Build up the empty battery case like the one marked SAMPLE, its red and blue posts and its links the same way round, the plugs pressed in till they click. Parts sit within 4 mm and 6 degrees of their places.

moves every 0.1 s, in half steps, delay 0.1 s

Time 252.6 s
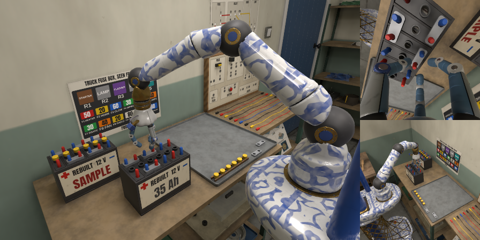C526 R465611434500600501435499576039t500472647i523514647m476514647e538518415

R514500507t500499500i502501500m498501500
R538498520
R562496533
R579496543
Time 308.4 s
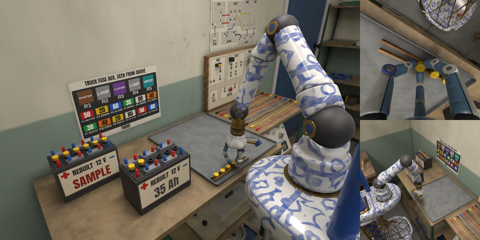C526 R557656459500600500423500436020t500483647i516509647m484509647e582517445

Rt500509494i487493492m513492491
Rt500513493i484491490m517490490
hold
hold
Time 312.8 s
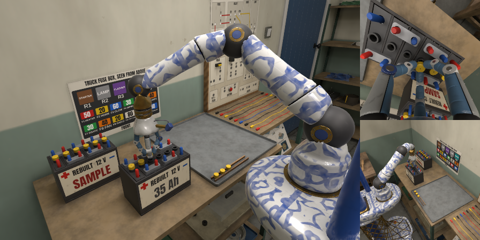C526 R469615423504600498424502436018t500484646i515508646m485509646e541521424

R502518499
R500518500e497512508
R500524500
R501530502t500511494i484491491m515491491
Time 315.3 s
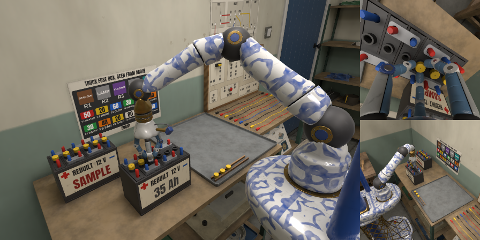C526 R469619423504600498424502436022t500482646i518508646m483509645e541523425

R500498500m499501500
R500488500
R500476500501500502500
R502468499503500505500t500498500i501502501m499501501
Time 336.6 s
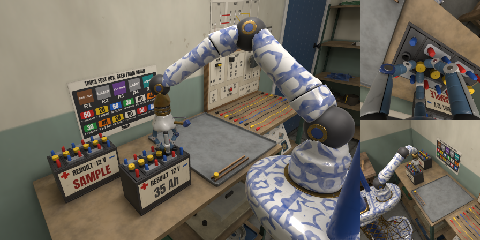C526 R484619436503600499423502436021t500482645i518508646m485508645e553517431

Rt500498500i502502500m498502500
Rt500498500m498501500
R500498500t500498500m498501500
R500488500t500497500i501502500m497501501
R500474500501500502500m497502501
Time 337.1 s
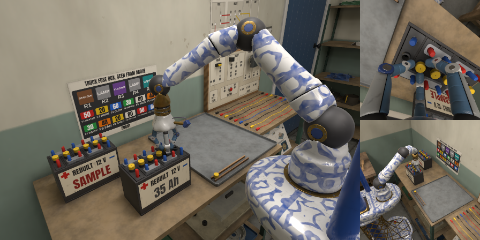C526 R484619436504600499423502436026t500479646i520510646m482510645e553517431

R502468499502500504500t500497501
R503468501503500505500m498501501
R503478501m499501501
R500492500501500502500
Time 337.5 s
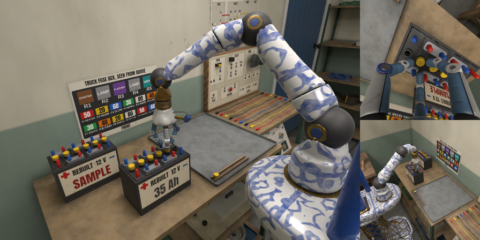C526 R484612436500600500423501436031t500476646i521511646m480512646e556514429

hold
hold
R530498504t500498500i502501500m499501500
R562498506
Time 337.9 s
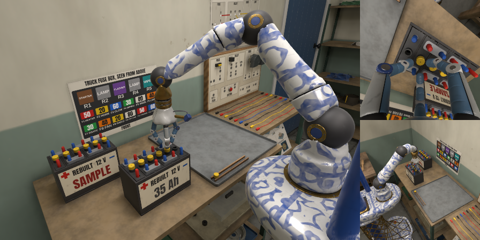C526 R484612436500600500423500436032t500476647i521512646m479512647e556513429

R589496507
R601498509m499500500
R605504509
R605512509e566468485
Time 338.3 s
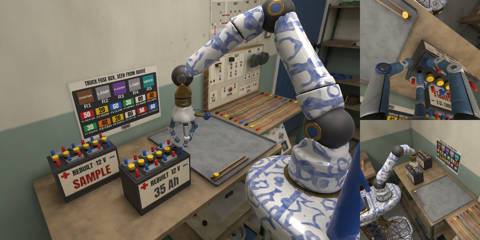C526 R504612437499600501423500436035t500474647i522512646m478513647e569504426

R595536509
R579564508
R558584506
R546594505
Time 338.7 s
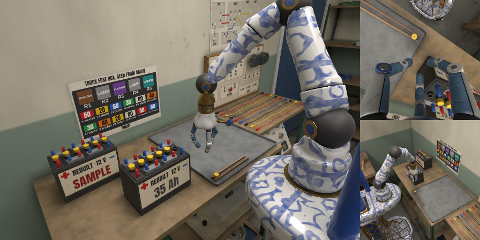C526 R521620439499600500423500436036t500474647i522512646m478513647e579501425

R539598504
R537596503
R532582503
R525560502
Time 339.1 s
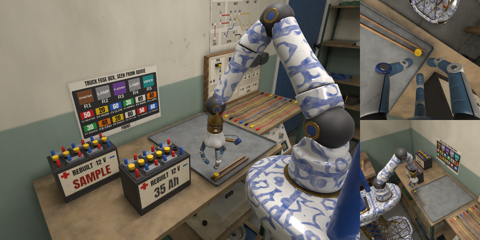C526 R532643440500600499423500436036t500474647i523512646m478513647e572509434

R513530500
R504510500
hold
hold
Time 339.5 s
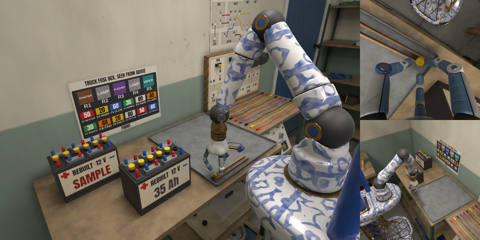C526 R534649440500600500423500436036t500474647i523512646m478513647e567512436

R498512501
R499526498502500499500e478518506
R499530498e474518505
R500524500e477516502
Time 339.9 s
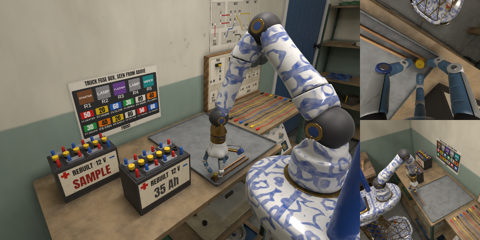C526 R534653440500600500423501436036t500474647i523512646m478513647e565514436

R501514502
R500504500
hold
hold
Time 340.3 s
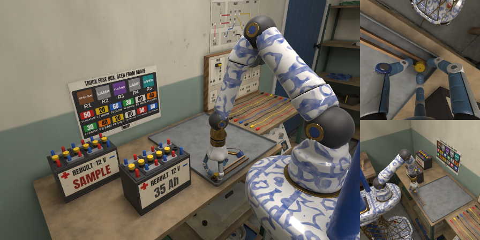C526 R534656440500600501423501436036t500474647i523512646m478513647e562517437

Rt500503500i498499500m503499500
Rt500508500i493497500m508496500
Rt500512500i490495500m511494500
Rt500512500i490495500m511494500
Rt500505500i492495500m505497499
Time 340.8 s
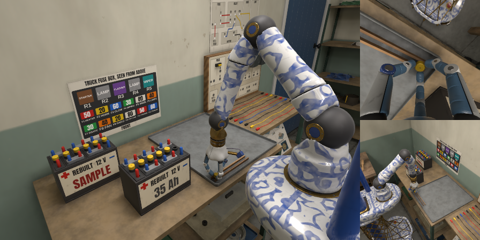C526 R534656440500600501423501436021t500482647i516510647m485509647e562517437

Rt500503498i496498498m505497497
Rt500508495i490494493m512493492
Rt500514492i484490489m518489488
Rt500515492i483490489m519489488
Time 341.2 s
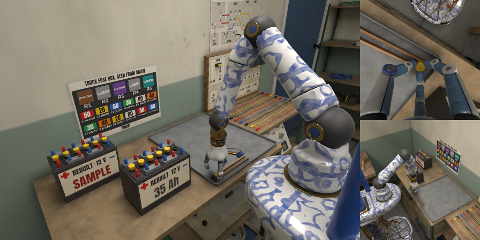C526 R534656440500600501423501436018t500483647i516509647m486508647e562516437

Rt500514493m517490490
hold
R500496500
R500492500
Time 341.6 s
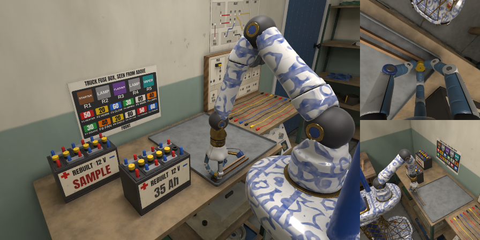C526 R534656440500600501423501436017t500484646i515509646m486508646e562517437

R500486500
R500480500
R500472500
R500466500
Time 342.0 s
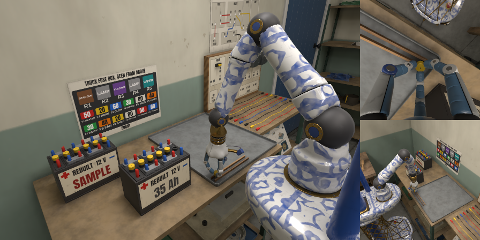C526 R534652440500600501423501436017t500484646i515509646m486508646e564515436

R499454498
R493442499
R483426501
R470412503
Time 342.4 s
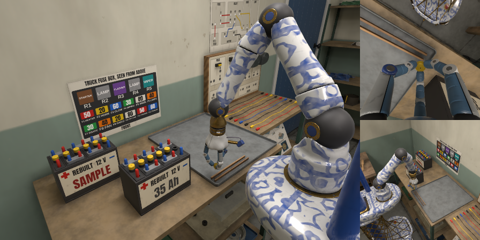C526 R533641440500600501423501436017t500484646i515509646m486508646e572509433

R463408502
R456410500
R447416500
R439422502
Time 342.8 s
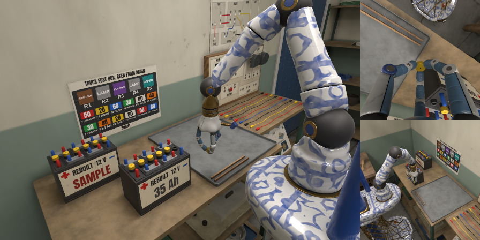C526 R524621440500600501423501436017t500484646i515509646m487508646e579501426

R425438504
R411456503498500501500
R402478503
R405494504
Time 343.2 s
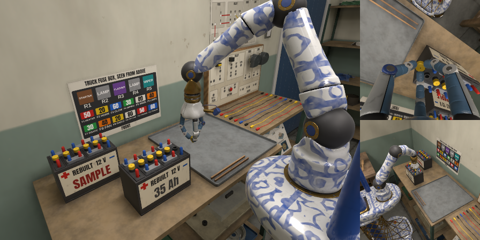C526 R510609441501600501423501436017t500484646i515509646m487509646e575501425

R419502502
R441504501
R468504502
hold
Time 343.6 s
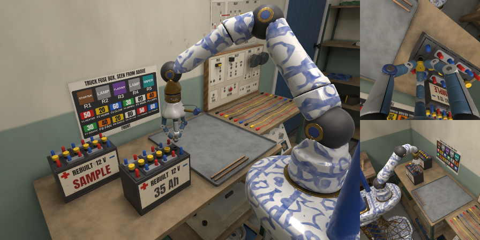C526 R492609441501600500423501436017t500484646i515509646m487509646e563509429

R500500500
Ri482491490m516489490
R500502500
R501516502497500495500e491518515
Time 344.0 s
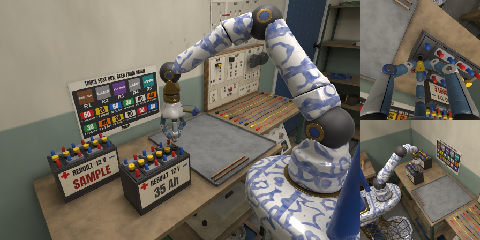C526 R491609441500600501423501436017t500484646i515509646m486508646e562509429

R499528503496500491500
R497532503496500491500
R500526500
R500520500
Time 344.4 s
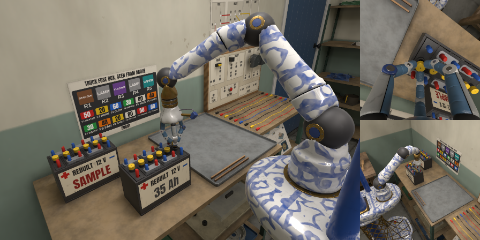C526 R491615442506600498423503436017t500484646i515509646m486508646e559514432

R500518500
R500518500500500500500
R501518502
R501524502
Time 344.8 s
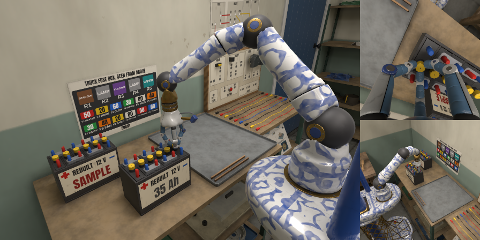C526 R491618442506600498423503436017t500484646i515509646m487508646e558516433

R501530502
hold
R500528500
Ri483490492m516490492
hold
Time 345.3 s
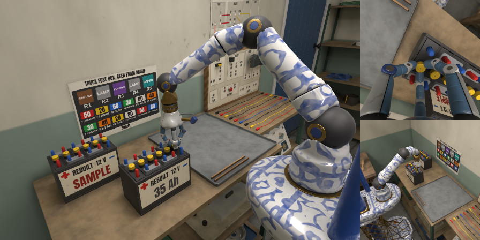C526 R491619442506600498423503436017t500484646i516508645m488507644e557516434

R503522501
R502512499
R500500500
R500494500
R502492499
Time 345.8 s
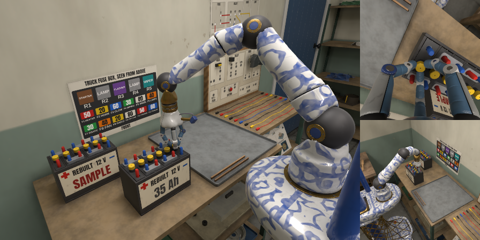C526 R491619442506600498423503436017t500484646i516508646m488507645e557516433

hold
hold
R500498500
hold
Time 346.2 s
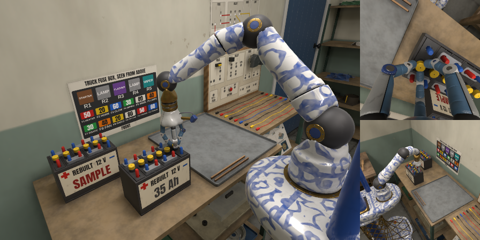C526 R491618442506600498423503436017t500483646i516509646m488507646e558516433

Rt500511495i486493493m513493493
R500504500t500504499i495497498m504497498
R500508500t500499500i501500500m499500500
Rt500499500i501501500m499501500
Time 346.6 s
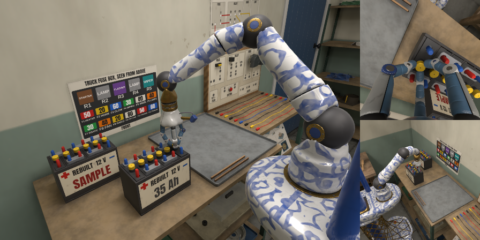C526 R491618442506600498423503436018t500483647i516509646m487508646e558516433

Rt500499499i501501500m498501500
Rt500498499i502501500m498502500
Rt500495500i504503500m494504500
Rt500495500
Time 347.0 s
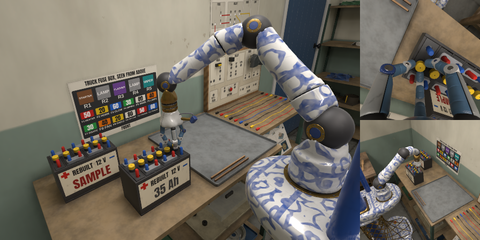C526 R491619442506600498423503436022t500480646i518510647m485508646e557516433

R500498500i502502500
R500488500t500499500m497501501
R502476499501500502500
R502470499503500507500
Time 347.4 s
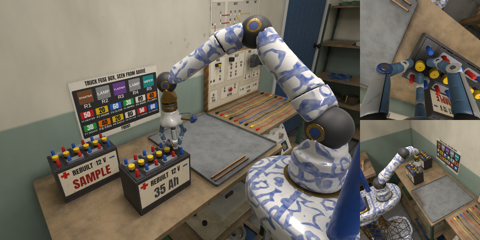C526 R491618442506600498423503436032t500476647i521512647m480512646e558516433

R502470499505500511500
R502480499
hold
hold
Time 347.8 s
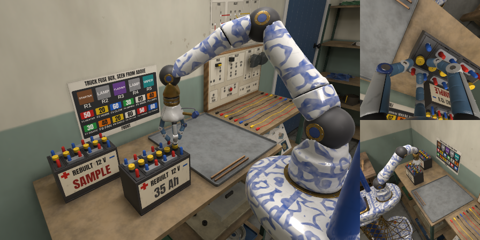C526 R491612442501600501423501436033t500476647i521512647m479512647e562511430

R500500500
hold
R500486500t500495500i504503500m495503500
R500464500t500489500i509506500m491506500
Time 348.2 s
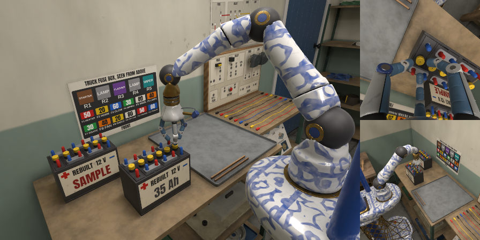C526 R491612442501600500423501436033t500476647i521512647m479512647e562511430

R511444499t500484500i513508500m486508500
R525434502t500482500i516509500m484509500
R546440503t500483500i515509500m485509500
R567456502
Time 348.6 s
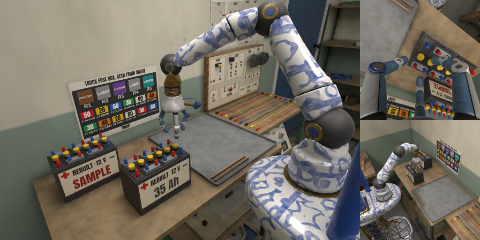C526 R493603442501600501423501436056t500463647i531518647m469518647e566506427

R580464503e569458468
R587468502
R579474503
R565480503i501500500
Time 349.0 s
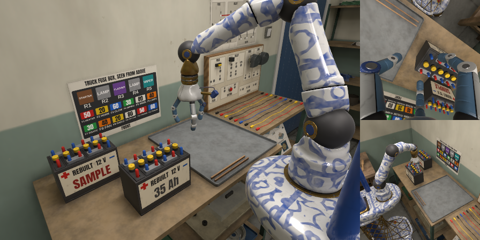C526 R510592442500600501423500436084t500449647i543525647m457525647e580496419

R543486502
hold
R504500500
R501500502500500500500
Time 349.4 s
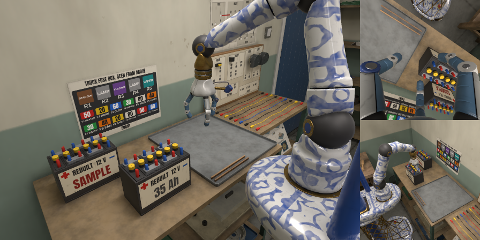C526 R519589442500600501423501436085t500449647i544525647m457525647e586492412

hold
hold
hold
hold
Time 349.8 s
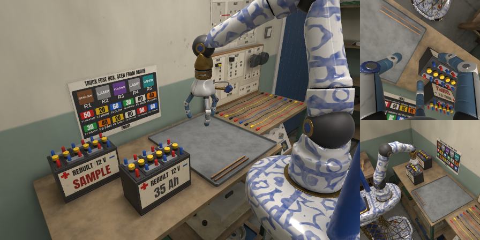C526 R520589442500600501423500436085t500449647i544525647m457525647e586492411

hold
hold
hold
hold
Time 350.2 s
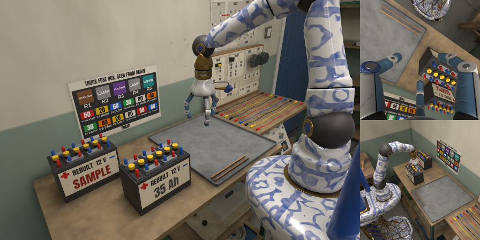C526 R520589443500600501423501436085t500449647i544525647m457525647e586492412

hold
hold
hold
hold
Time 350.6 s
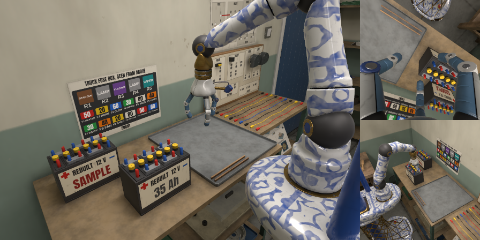C526 R520589443500600501423501436085t500449647i544525647m457525647e586492412

done
